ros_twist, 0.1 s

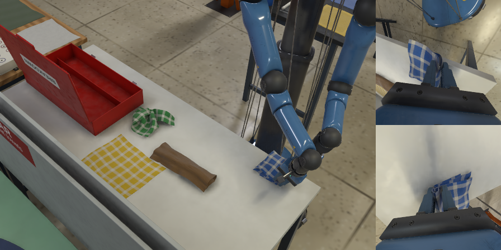R 477 64 23, -18 -34 -92, -37 -84 38, 22. L 386 110 35, -6 -39 -92, 37 85 -38, 17. Base. Camera 1490 -24 1305, -66 -20 -72, -31 95 3

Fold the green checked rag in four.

right_twist: {linear: {x: 0.024, y: 0.042, z: 0.050}, angular: {x: 0.32, y: -0.10, z: 0.00}}
right_gripper: {position: 0.022}
left_twist: {linear: {x: 0.023, y: 0.050, z: 0.058}, angular: {x: 0.27, y: -0.17, z: 0.00}}
left_gripper: {position: 0.017}
cmd_vel: {linear: {x: 0.000, y: 0.000}, angular: {z: 0.00}}
